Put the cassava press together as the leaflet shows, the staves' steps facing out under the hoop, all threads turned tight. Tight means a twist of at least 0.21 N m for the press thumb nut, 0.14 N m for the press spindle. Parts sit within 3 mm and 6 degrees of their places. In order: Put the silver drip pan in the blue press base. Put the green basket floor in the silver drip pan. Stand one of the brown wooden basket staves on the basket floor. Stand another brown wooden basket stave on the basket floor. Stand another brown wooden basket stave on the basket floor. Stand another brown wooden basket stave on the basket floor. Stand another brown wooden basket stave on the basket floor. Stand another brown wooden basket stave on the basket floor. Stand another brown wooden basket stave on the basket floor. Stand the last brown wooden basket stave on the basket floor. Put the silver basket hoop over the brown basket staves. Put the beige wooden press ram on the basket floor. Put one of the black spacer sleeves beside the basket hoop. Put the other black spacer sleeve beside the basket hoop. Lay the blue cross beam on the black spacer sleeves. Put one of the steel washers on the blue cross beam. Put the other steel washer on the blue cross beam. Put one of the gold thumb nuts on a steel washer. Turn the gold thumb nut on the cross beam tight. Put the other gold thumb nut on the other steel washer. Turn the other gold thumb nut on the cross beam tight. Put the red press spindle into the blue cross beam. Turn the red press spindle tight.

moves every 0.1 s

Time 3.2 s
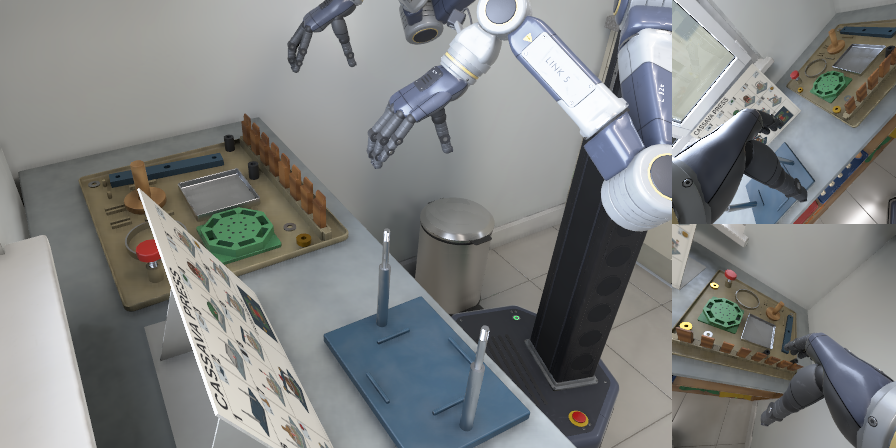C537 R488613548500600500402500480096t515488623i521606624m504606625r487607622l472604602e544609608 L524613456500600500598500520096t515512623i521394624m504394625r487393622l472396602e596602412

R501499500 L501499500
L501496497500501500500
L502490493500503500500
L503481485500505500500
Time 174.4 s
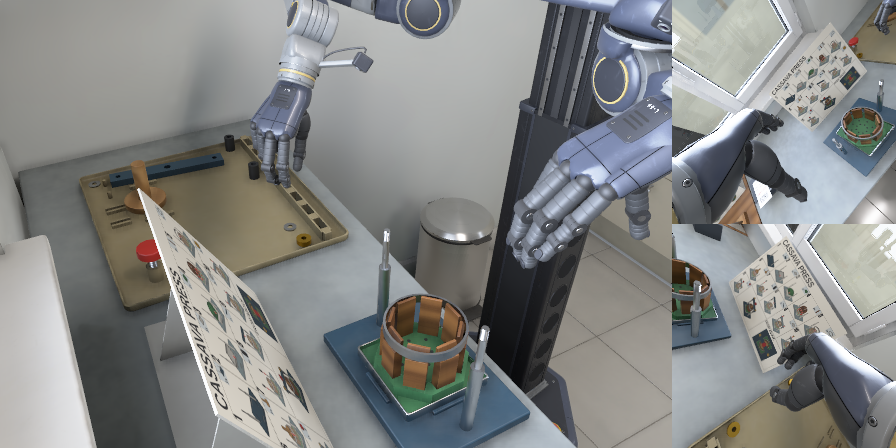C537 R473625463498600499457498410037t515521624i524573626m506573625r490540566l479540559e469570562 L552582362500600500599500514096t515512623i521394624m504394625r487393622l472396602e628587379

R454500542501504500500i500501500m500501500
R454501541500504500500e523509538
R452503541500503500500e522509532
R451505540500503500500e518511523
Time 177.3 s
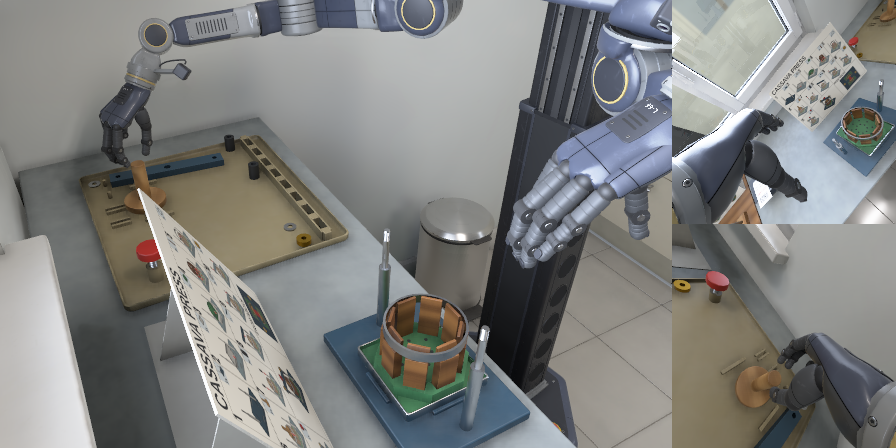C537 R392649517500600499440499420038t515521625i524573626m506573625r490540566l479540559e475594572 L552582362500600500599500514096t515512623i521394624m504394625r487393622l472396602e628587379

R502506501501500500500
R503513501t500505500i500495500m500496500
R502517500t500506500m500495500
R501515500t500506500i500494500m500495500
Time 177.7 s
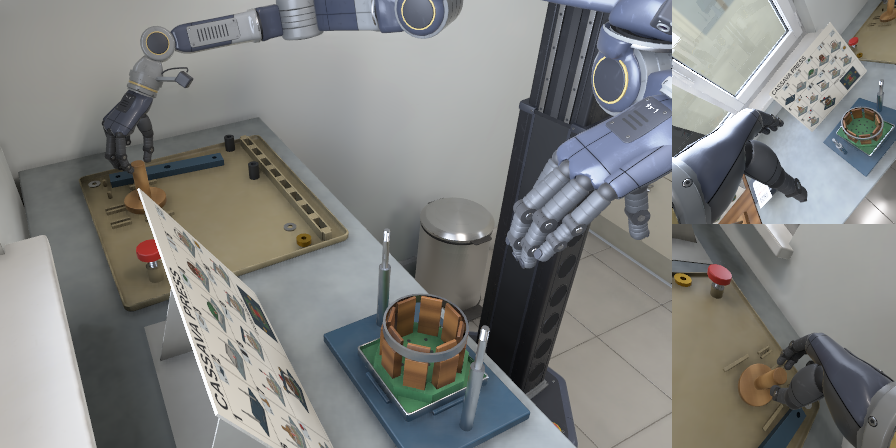C537 R392654517500600500440500420031t515524625i524570626m506570625r490540566l479540559e476597572 L552582362500600500599500514096t515512623i521394624m504394625r487393622l472396602e628587379

R501509500t500505500i500494500m500495500
Rt500505500i500494500m500495500
Rt500500499i500494500m500495500
Rt500500499i500499499m500498500
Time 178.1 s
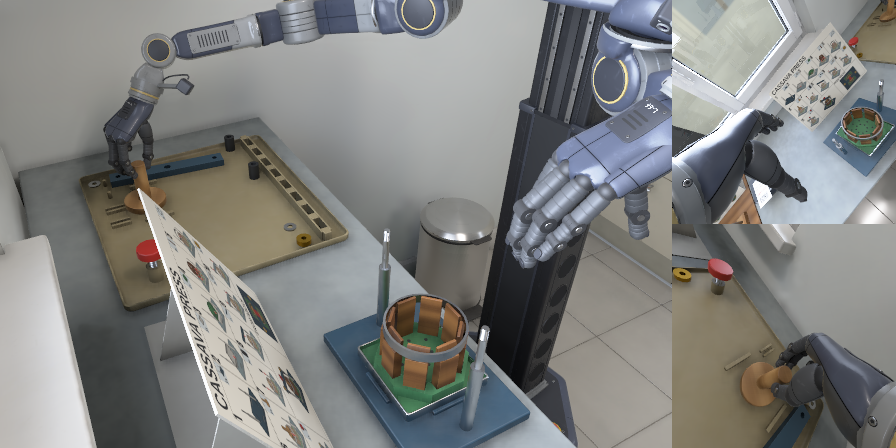C537 R392657517500600500440500420023t515527625i524565626m506565626r490540566l479540559e476598571 L552582362500600500599500514096t515512623i521394624m504394625r487393622l472396602e628587379

Rt501510497i499495498m500497498
Rt502520495i499493498m500495498r500500497l500500498
Rt502525492i498490497m500492496
Rt502523493i498489497m500491496r500500497l501500497
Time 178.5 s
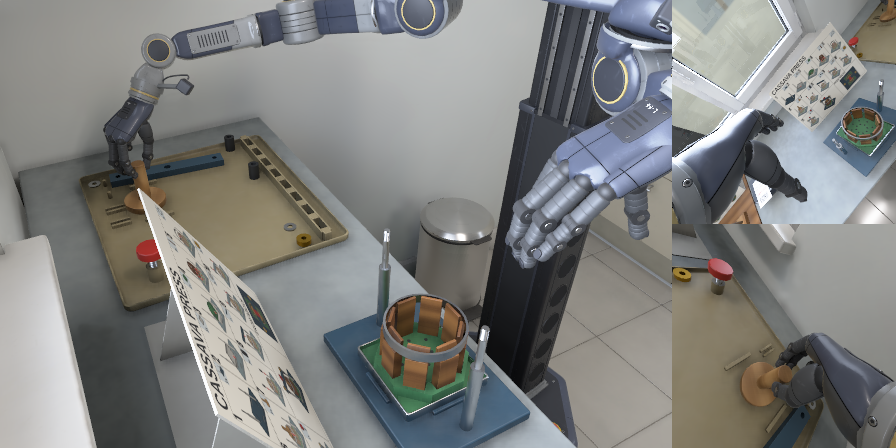C537 R392657517500600500440500420020t515529624i524564626m506565625r490540563l478540557e476598571 L552582362500600500599500514096t515512623i521394624m504394625r487393622l472396602e628587379

R501498501i498488496r500500497
R501491500t502521493l501501498
R503482498r500500497l500501498e498487503
R510476489e498484505
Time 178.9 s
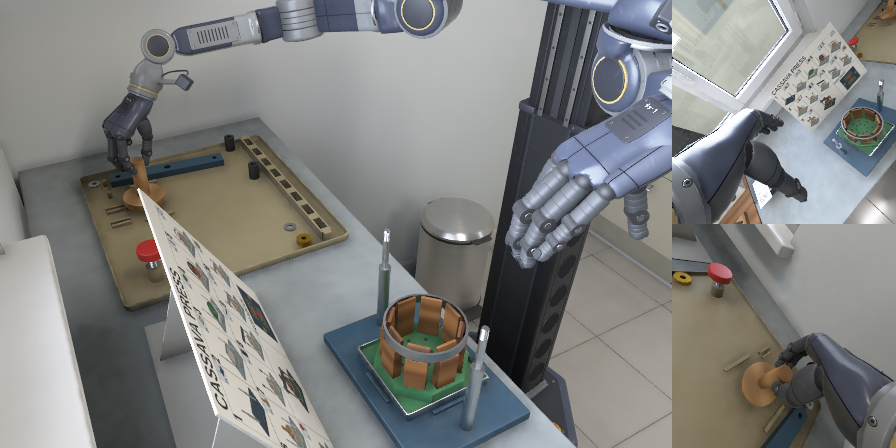C537 R393653517500600500440500420020t515529624i525564625m506564625r490540560l479540555e476596572 L552582362500600500599500514096t515512623i521394624m504394625r487393622l472396602e628587379

R517472479r500501497l500500498
R525470469500499500500
R531469462r500501498l500501498e498479503
R533469458e497477500
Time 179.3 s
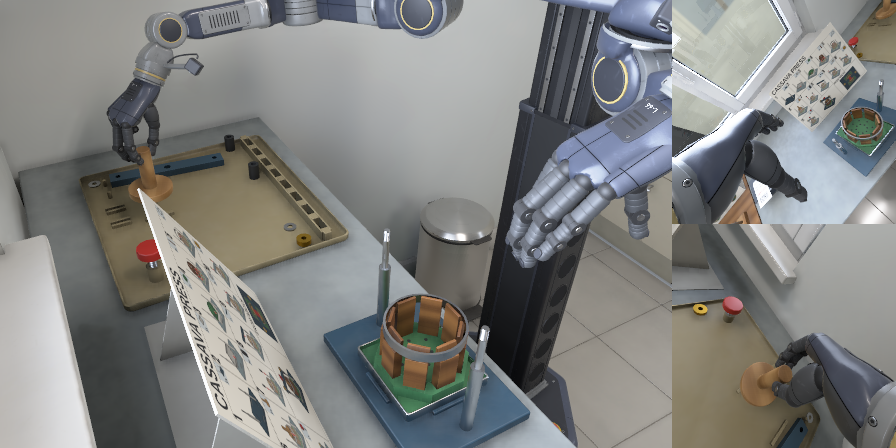C537 R403641504500600501441500419020t515529624i525564625m506564625r490541558l479541553e476588575 L552583362500600500599500514096t515512623i521394624m504394625r487393622l472396602e628587379

R533469458e495476496
R533469458500499500500r499501499l500501499e492476491
R533469458e491477486
R534470458e491477484
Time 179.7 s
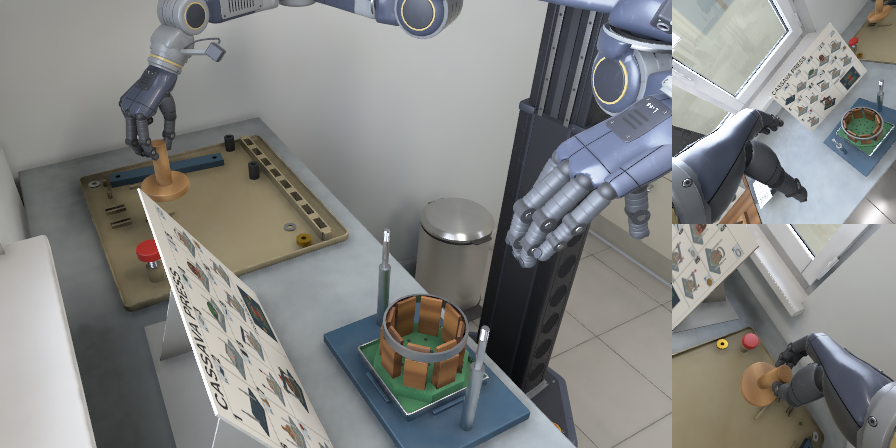C537 R415629487499600501442500419020t515529624i525564625m506564625r490541557l478542551e474577572 L552582362500600500599500514096t515512623i521394624m504394625r487393622l472396602e628587379

R535473458499499499500m499490496r500502499e491477481
R537476458e491479479
R540480458500499500500
R542485458500499500500e488496472
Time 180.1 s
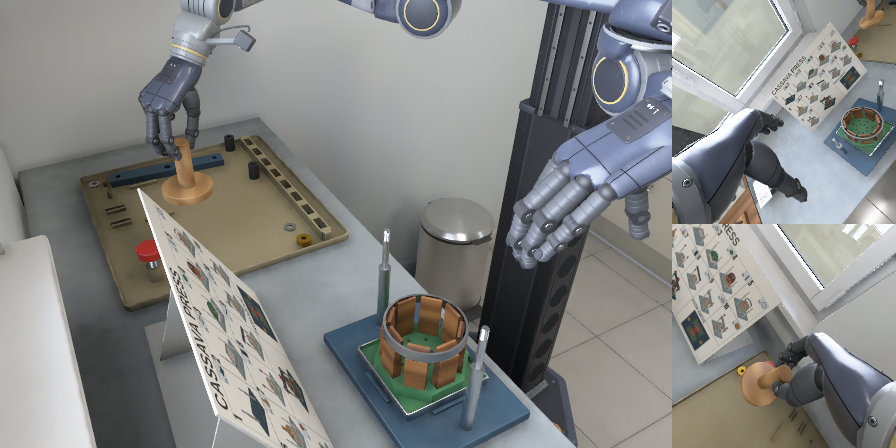C537 R431618469500600501442500418020t515529624i525564625m506564625r490543556l478542551e470568563 L552583362500600500599500514096t515512623i521394624m504394625r487393622l472396602e628587379

R543489459e488499469
R544494460e490492466
R546497460500499500500e492488463
R547499461e493490460
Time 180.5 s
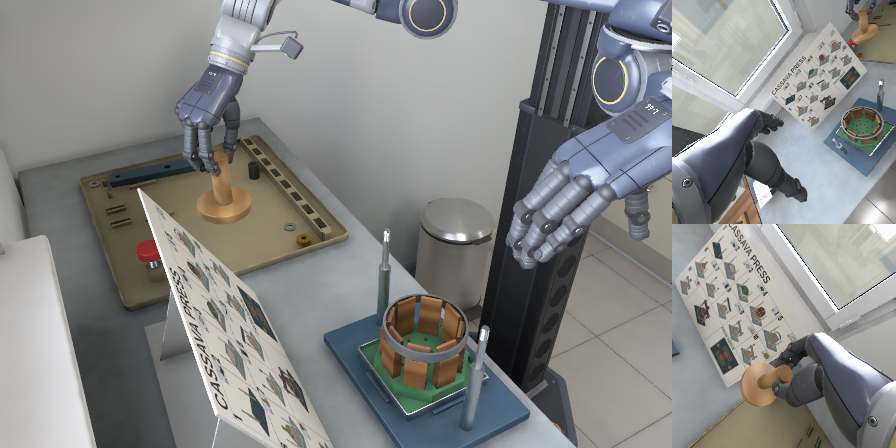C537 R453614448500600501444501417020t515529624i525564625m506564625r490543556l478542551e466565549 L552583362500600500599500514096t515512623i521394624m504394625r487393622l472396602e628587379

R547499461499499500500e495493456
R546499461e498492453
R546500461500499500500e501493451
R545499461500499500500e505495448
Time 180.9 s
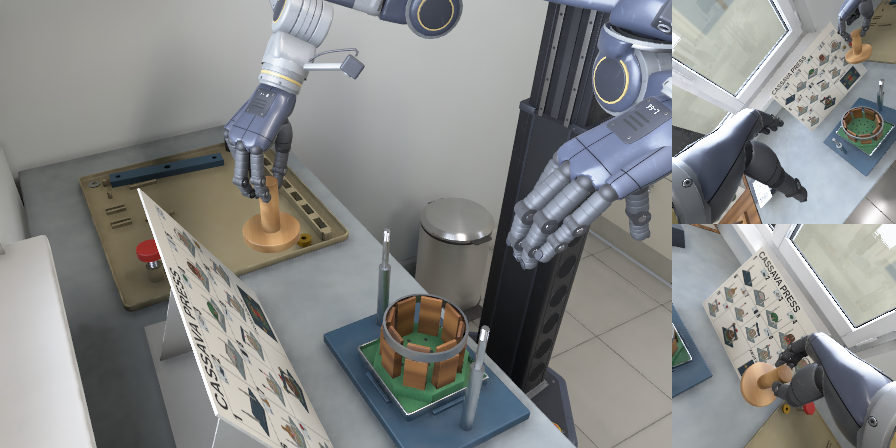C537 R473614430500600500445500417020t515529624i525564625m506564625r490543556l478542551e465561528 L552583362500600500599500514096t515512623i521394624m504394625r487393622l472396602e628587379

R546499461500499500500e509496447
R546498462e513497448
R547499463499499500500e518498448
R548501465e521501450
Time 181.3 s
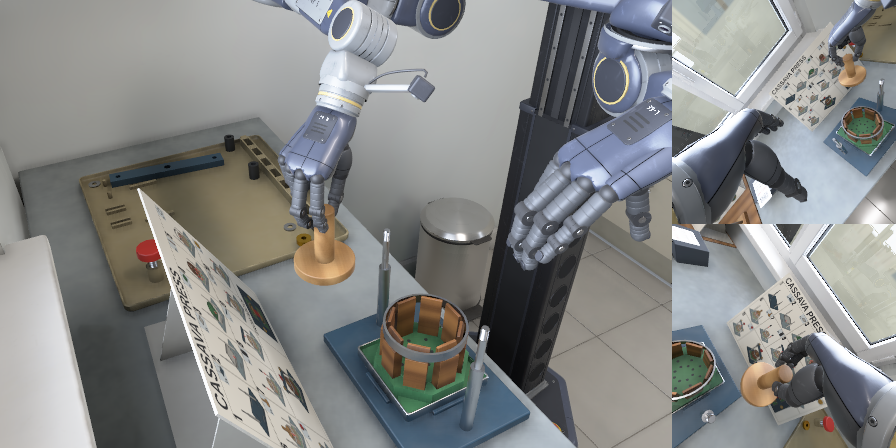C537 R491614415500600501446501416020t515529624i525564625m506564625r490543556l478542551e471559505 L552583361500600500599500514096t515512623i521394624m504394625r487393622l472396602e628587379

R550503469500499500500e524503452
R553508478500499500500e525504458
R553511486499499500500e525504464
R546513494e521506472
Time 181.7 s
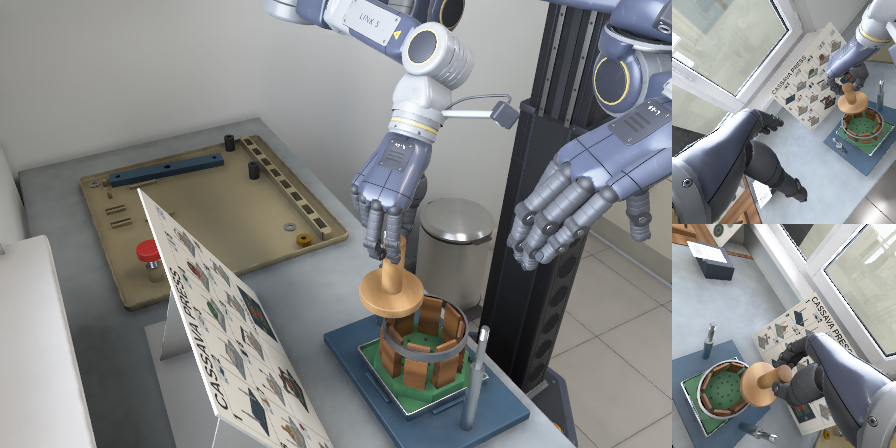C537 R517618402500600501447500415020t515529624i525564625m506564625r490543556l478542551e482561486 L552583361500600500599500514096t515512623i521394624m504394625r487393622l472396602e628587379

R535513498e517507479
R519515500e510508487
R506515501e503509494
R501510501e501504498
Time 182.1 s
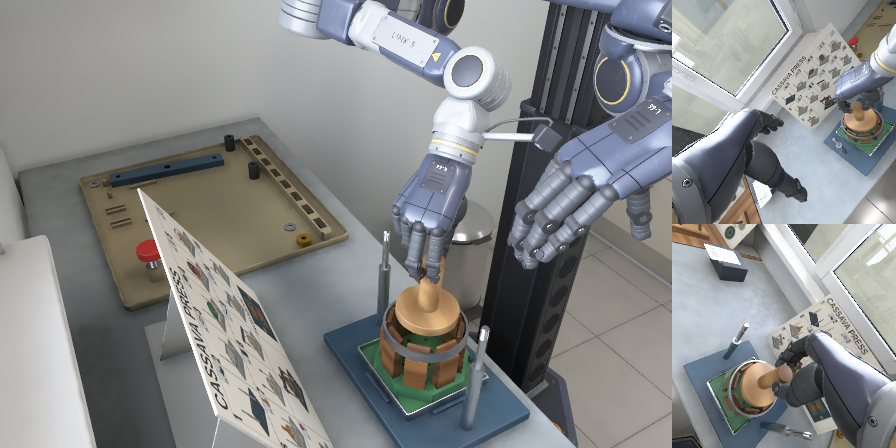C537 R527625400500600500447500415020t515529624i525564625m506564625r490543556l478542551e487564480 L552583362500600500599500514096t515512623i521394624m504394625r487393622l472396602e628586379

Re501501499
hold
hold
hold
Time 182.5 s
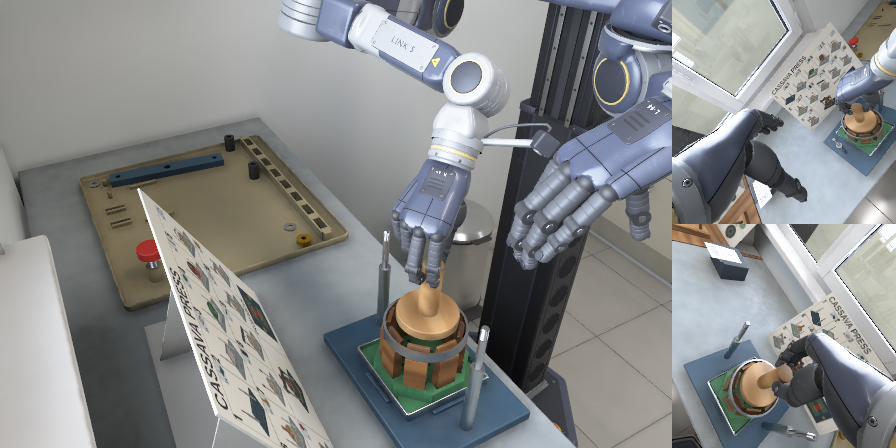C537 R527626400500600500447500415020t515529624i525564625m506564625r490543556l478542551e487564480 L552583362500600500599500514096t515512623i521394624m504394625r487393622l472396602e628587379

R500499502
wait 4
R500499502
hold
hold
R500499502
Rt503521494i497487496
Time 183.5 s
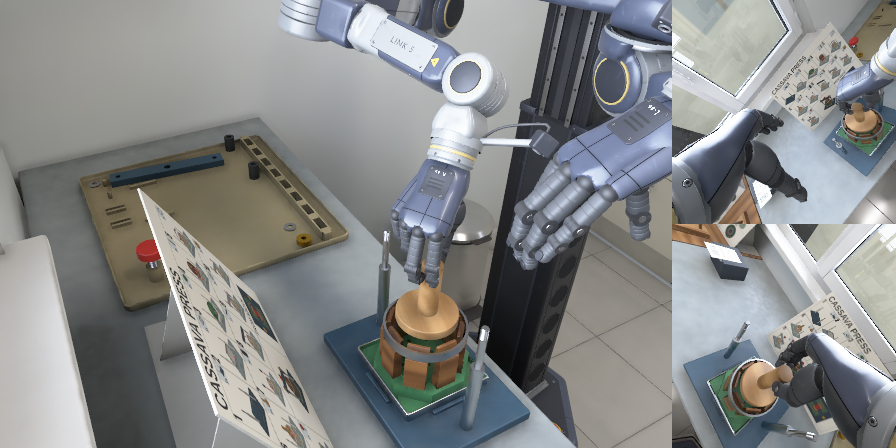C537 R527626401500600500447500415020t515529624i525564625m506564625r490543556l478542551e487564480 L552583362500600500599500514096t515512623i521394624m504394625r487393622l472396602e628587379

hold
R500500502
R500502503499500499500
R500504503
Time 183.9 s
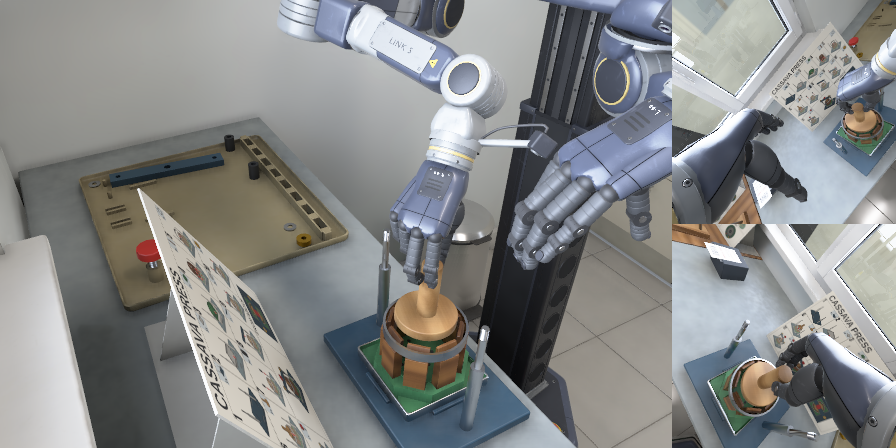C537 R527627401501600500447500415020t516529625i524564626m505564625r490543556l478542551e486564481 L552583362500600500599500514096t515512623i521394624m504394625r487393622l472396602e628587379

R500505503
R500509502
R500514501
R500518501
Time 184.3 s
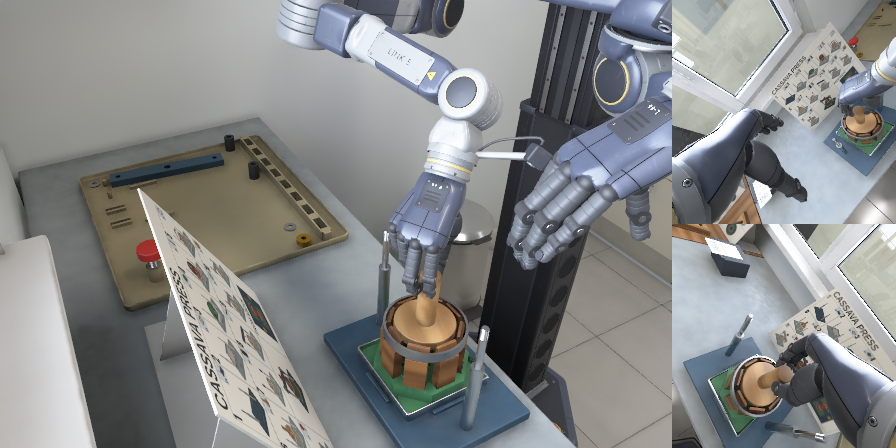C537 R526632401501600500447500415020t516529625i524564626m505564625r490543556l478542551e486567480 L552583362500600500599500514096t515512623i521394624m504394625r487393622l472396602e628587379

R500522502
R500522502e501510497
R501522502e502508497
R501519501499500500500
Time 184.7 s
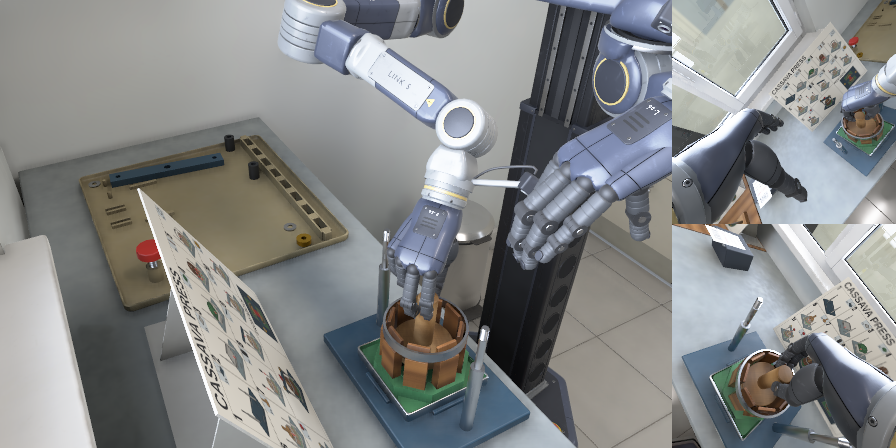C537 R527642401501600500447500415020t516529625i524564626m505564625r490543556l478542551e486572479 L552583362500600500599500514096t515512623i521394624m504394625r487393622l472396602e628587379

R500514502
R500507502t501521493
R500503502
hold
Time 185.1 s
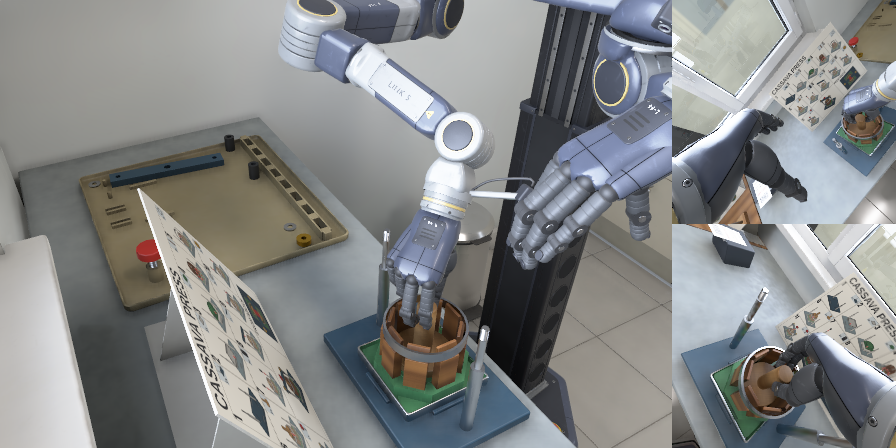C537 R527645401501600499447500415020t515529625i524564626m505564625r490543556l478542551e486574479 L552583362500600500599500514096t515512623i521394624m504394625r487393622l472396602e628587379

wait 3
Rt501511497i499494498m500495498
R500500501t501500500i500499500m500499500
Rt500499500i500502500m500502500
Rt500498500i500503500m500503500
Rt500497500i500504500m500504500
R500499502t500493500i500507500m500507500r500499502l500499501
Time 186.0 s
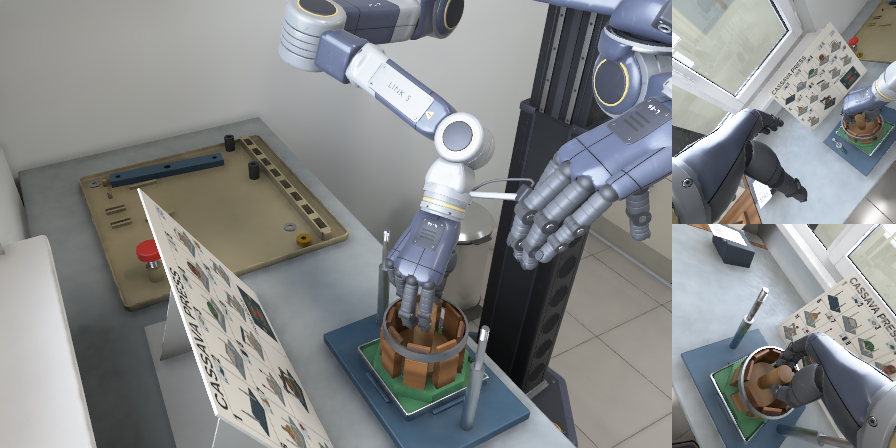C537 R527646401501600499447500415028t515525625i524568626m505568625r490543556l478542551e486574479 L552583362500600500599500514096t515512623i521394624m504394625r487393622l472396602e628587379

R500491502t500495500i500505500m500505500r500496503l501498504
R498483502t500498500i500502500m501502500r500499505l500499503
R487482503500499500500r500499504l501498505
R474486503500497500500r500501505l500500503e486491516
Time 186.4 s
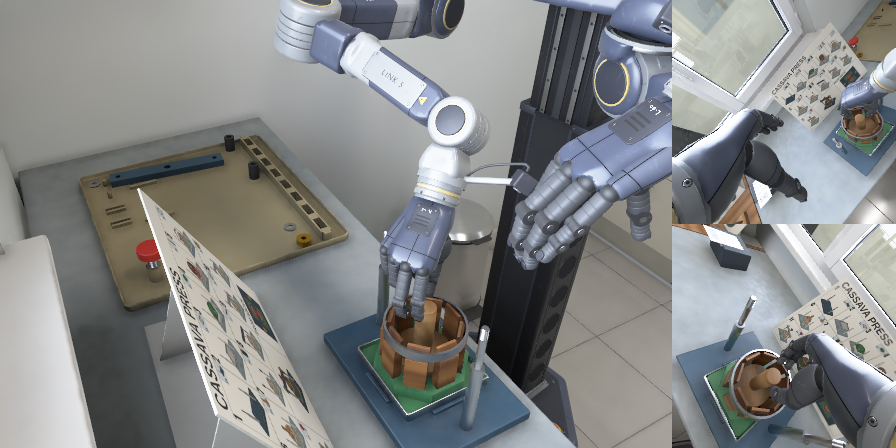C537 R523639401501600499448500415035t515522625i524571626m506572625r490541561l478540556e484572481 L552583362500600500599500514096t515512623i521394624m504394625r487393622l472396602e628587379

R458492505500496500500r500499505l500500502e479494525
R446497509500495500500l500500502e475497533
R443499518500494500500r500500502e472501542
R446499529500493500500r500500501e473499549
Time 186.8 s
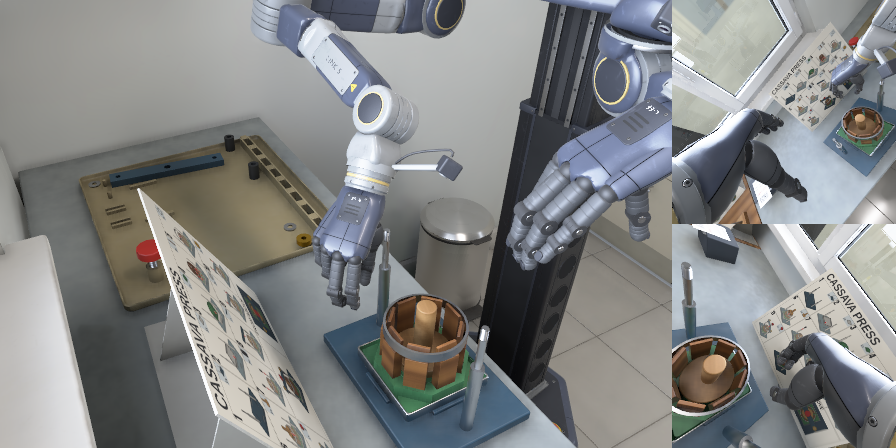C537 R499638407501600500455500410034t515522625i524571626m506571625r490540565l478540558e473570495 L552583361500600500599500514096t515512623i521394624m504394625r487393622l472396602e628587379

R455499541500491500500l501500501e475497557
R463499551500490500500e480497561
R468499555500491500500l500499501e485496566
R470500557500491500500l500499501e492497566
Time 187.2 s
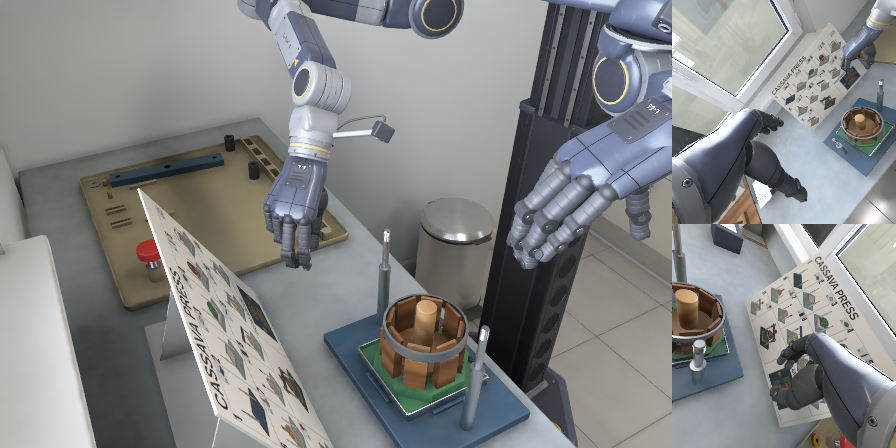C537 R484638425500600499467500406034t515522625i524571626m506571625r490540566l479540559e464568522 L552583362500600500599500514096t515512623i521394624m504394625r487393622l472396602e628587379

R470500557500490500500e499498566
R469500556500490500500e505500565
R470500556501491500500e510505562
R470500557501491500500e515510558
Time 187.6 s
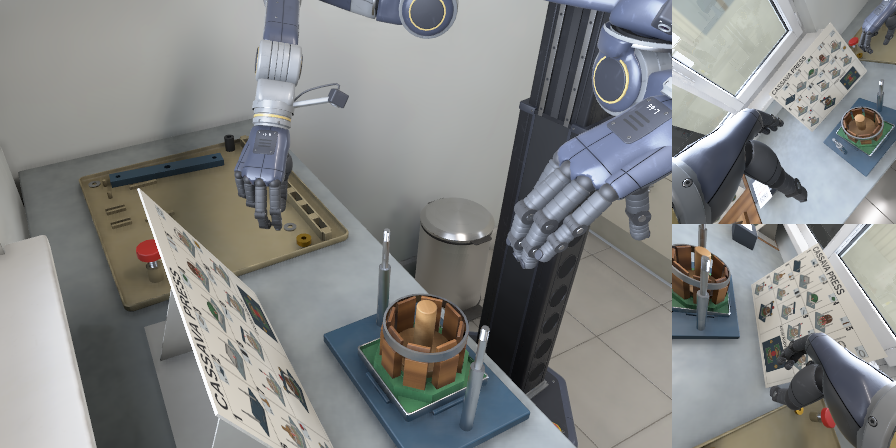C537 R469638453500600500483500402034t515522625i524571626m506571625r490540566l479539560e466569552 L552583362500600500599500514096t515512623i521394624m504394625r487393622l472396602e628587380

R471501557500490500500e520516557
R471501557500490500500e523521552
R474503558501490500500e525526545
R478507559501489500500e526526538
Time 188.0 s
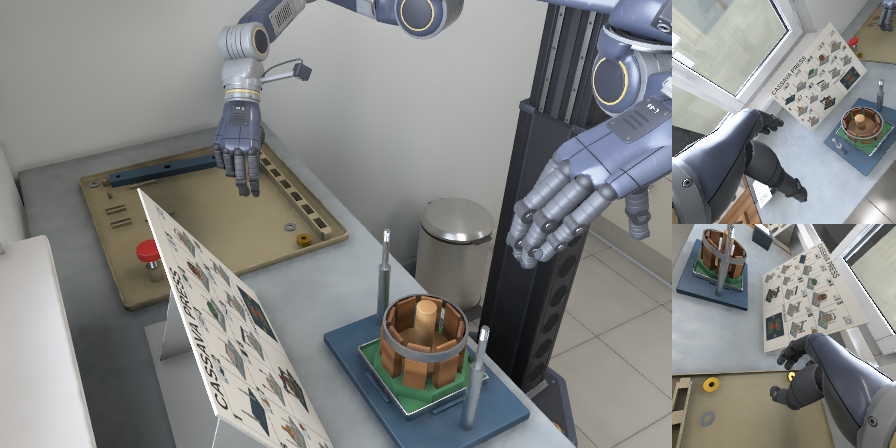C537 R458639475500600499495499400034t515522625i524571626m506571625r490540566l479539560e476577576 L552583362500600500599500514096t515512623i521394624m504394625r487393622l472396602e628587379

R482511560501490500500e528523534
R485513560501490500500e528520529
R490516561501490501500e528517525
R493518561501491501500e528514522
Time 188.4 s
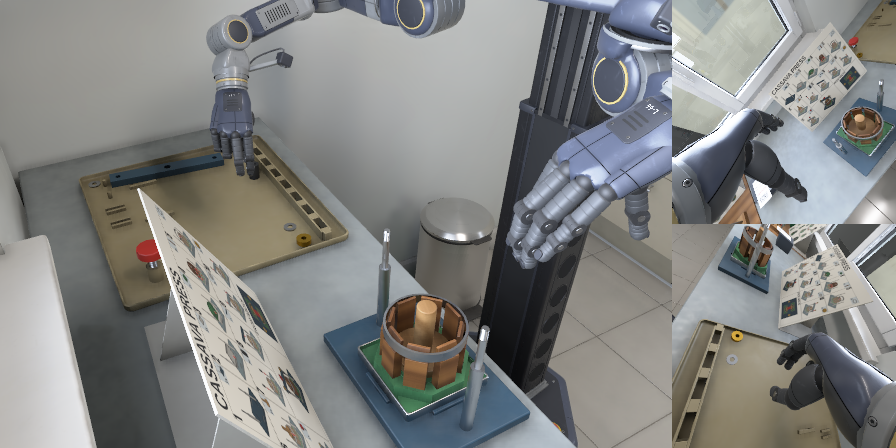C537 R451646505500600500512500401034t515522625i524571626m506571625r490540566l479539560e489587590 L552583362500600500599500514096t515512623i521394624m504394625r487393622l472396602e628587379

R495520560501491500500e525513517
R495520560501491500500e523513513
R495520560501492500500e520512510
R495520558501492500500e515508507
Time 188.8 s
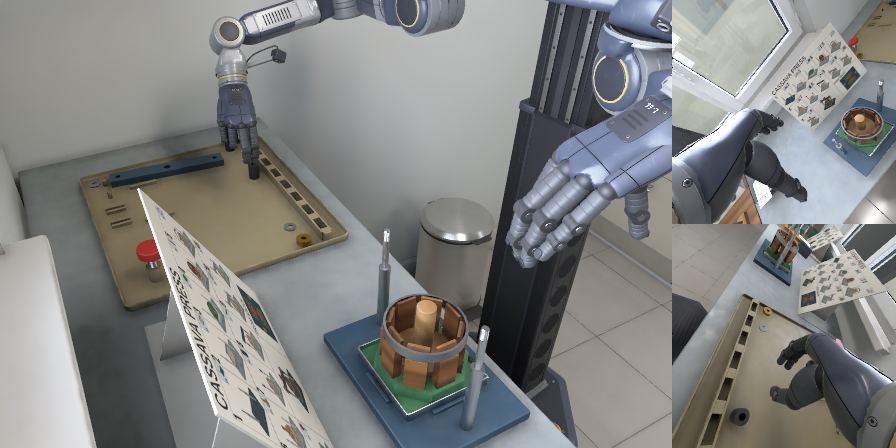C537 R448655531500600500524500403034t515522625i524571626m506571625r490540566l479539560e501593597 L552583362500600500599500514096t515512623i521394624m504394625r487393622l472396602e628587379

R496518549501492500500e508507503
R497517537501494500500e504505501
R499518522501497500500e500505499
R500517509
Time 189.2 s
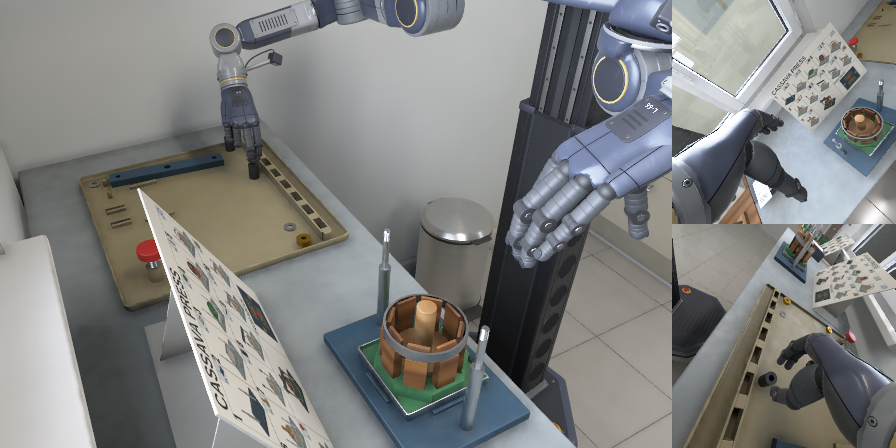C537 R447663545500600500531500405034t515522625i524571626m506571625r490540566l479539560e503596598 L552582362500600500599500514096t515512623i521394624m504394625r487393622l472396602e628587379

R500510502
hold
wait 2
R501499500
hold
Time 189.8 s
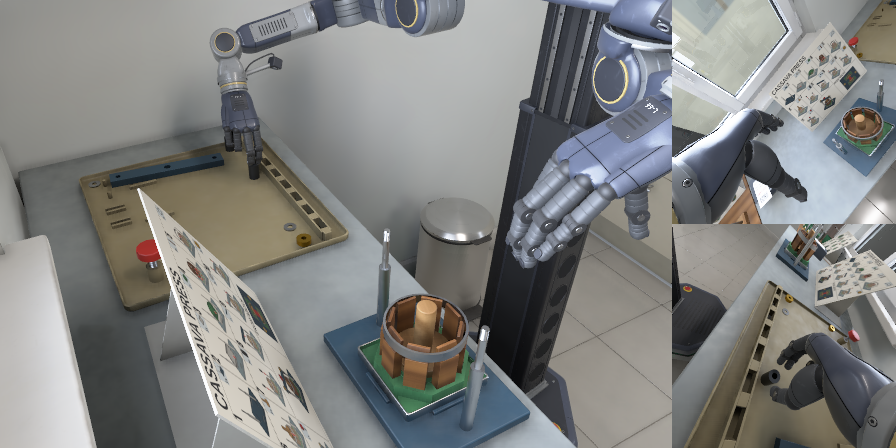C537 R447664545500600500531500405034t515522625i524571626m506571625r490540566l479539560e503597598 L552582362500600500599500514096t515512623i521394624m504394625r487393622l472396602e628587379

hold
hold
hold
R501500500
R501500499
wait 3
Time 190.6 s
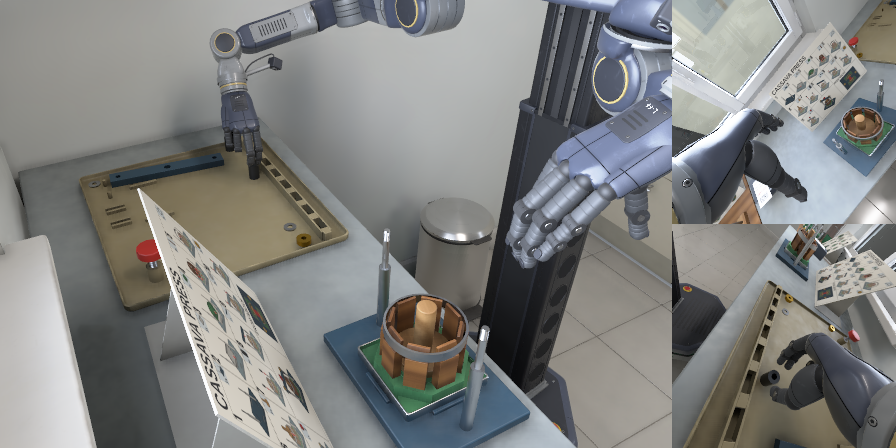C537 R447664544500600500531500405034t515522625i524571626m506571625r490540566l479539560e503597598 L552582362500600500599500514096t515512623i521394624m504394625r487393622l472396602e628587379

R503506500
R503513500499500500500t500506500i500495500m500496501
R502516500i500494500
R501515500t500506500i500494500m500495500
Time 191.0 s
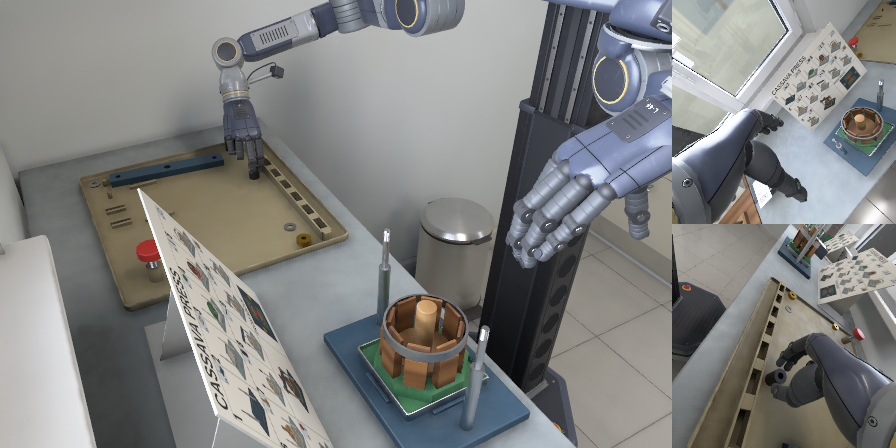C537 R447670544500600499531499405025t515527625i524566626m506568626r490540566l479539560e504600597 L552582362500600500599500514096t515512623i521394624m504394625r487393622l472396602e628587379

R501509500t500506500i500494500m500494500
Rt500505500i500494500m500494500
Rt500506500i500493500m500494500
Rt500503499i499497499m500498499
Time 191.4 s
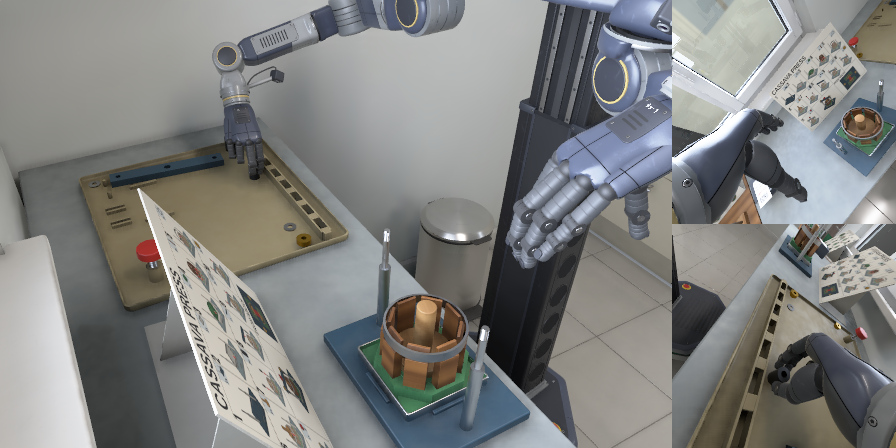C537 R447672544500600499531499405018t515530625i525562626m506563626r490540566l479539560e504602596 L552582362500600500599500514096t515512623i521394624m504394625r487393622l472396602e628587379

Rt501511497i499495498m500496498r500500499l500500499
R501500500t502520493i498492496m499492496r500500497l501500497
Rt503524491i498489496m499490495
Ri498488496r500500497l501501497
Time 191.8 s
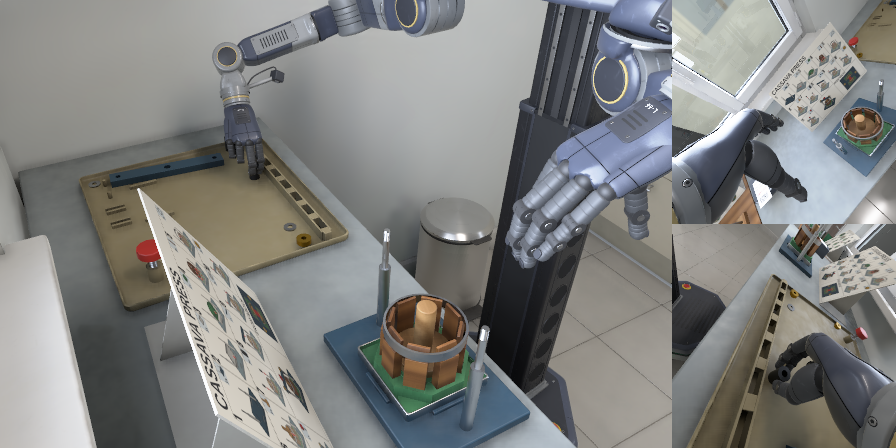C537 R447672544500600499531500405015t515532624i524562626m506562625r490540563l479539557e504602596 L552582362500600500599500514096t515512623i521394624m504394625r487393622l472396602e628587379

R501498500t502522492i498487496m500489495r500500497l501501497
R501491500e497493501
R502484498r500500497l500500498
R508480489500501500500
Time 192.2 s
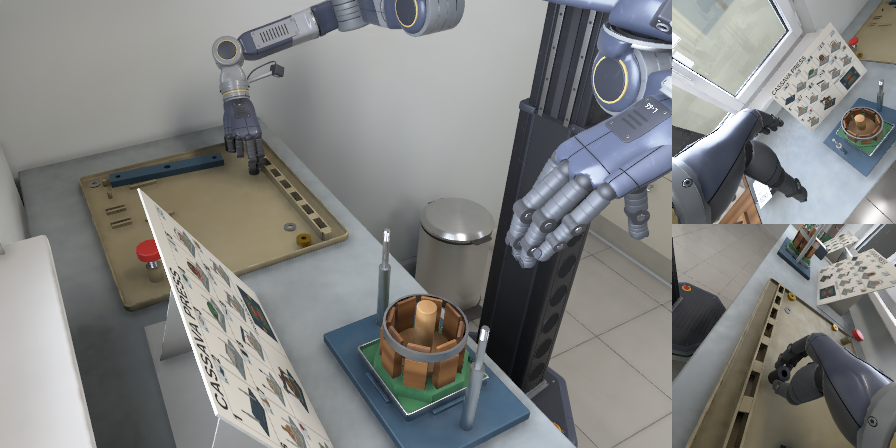C537 R448667543500600500531500405015t515532624i525562626m506562625r490540560l479540554e504599597 L552582362500600500599500514096t515512623i521394624m504394625r487393622l472396602e628587379

R514478477500503500500r500501497l500500498
R520478465500505500500e505490505
R525478456500507500500e503489504
R527478451500507500500r499501499l500501499e499490502
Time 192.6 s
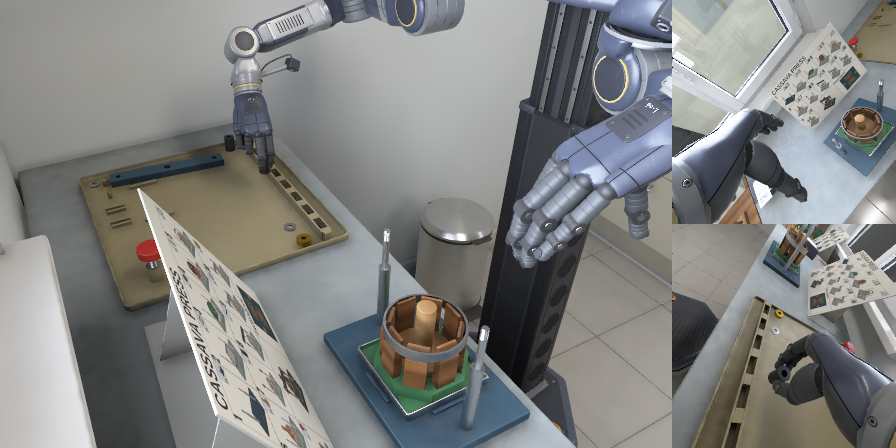C537 R456659529500600500524500403015t515532624i525562626m506562625r490541558l479540552e506595599 L552582362500600500599500514096t515512623i521394624m504394625r487393622l472396602e628587379

R528478450499507500500e494491499
R528479451499507500500e489488497
R528479452499508500500m499490496r500501499l500501499e484485494
R528478451499508500500e477483489
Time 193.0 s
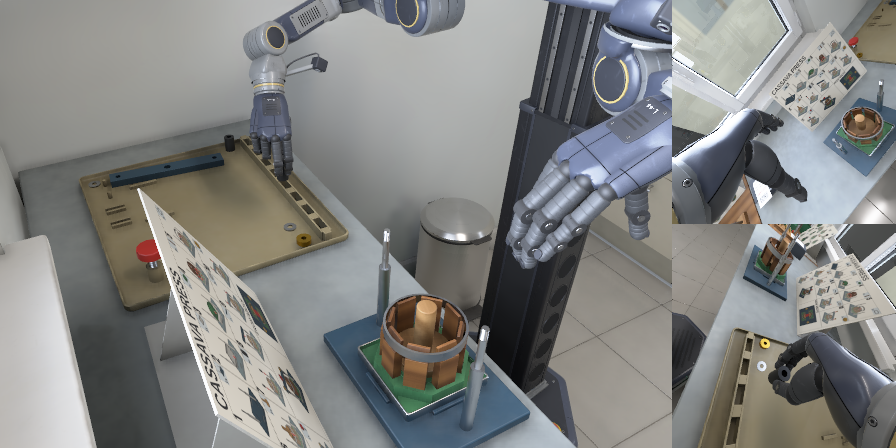C537 R468649507500600500513500401015t515532624i525562626m506562625r490542557l478541552e501589598 L552583362500600500599500514096t515512623i521394624m504394625r487393622l472396602e628587379

R528478451499507500500e471481484
R528478451500507500500e464477476
R527478451500508499500e461476470
R527478451499508499500e460475460
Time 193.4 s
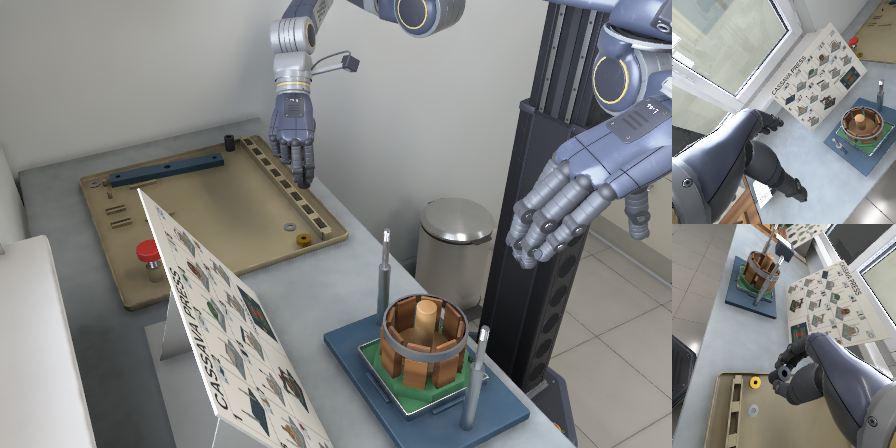C537 R480640485500600501502501400015t515532624i525562626m506562625r490542556l478542551e486579587 L552583362500600500599500514096t515512623i521394624m504394625r487393622l472396602e628587379

R528478451499507500500e461475454
R528479451499507500500
R528478451499508500500
R528478451499508500500
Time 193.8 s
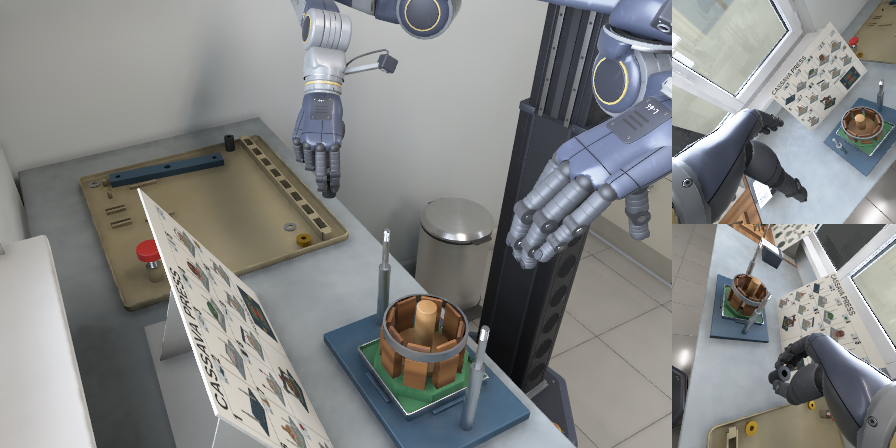C537 R494629460499600500490500400015t515532624i525562626m506562625r490542556l478542551e470569563 L552583362500600500599500514096t515512623i521394624m504394625r487393622l472396602e628587379

R528478451500508499500e481481429
R528478452500508499500e490480428
R528478452499508500500e498482430
R527479454499507500500e505485435
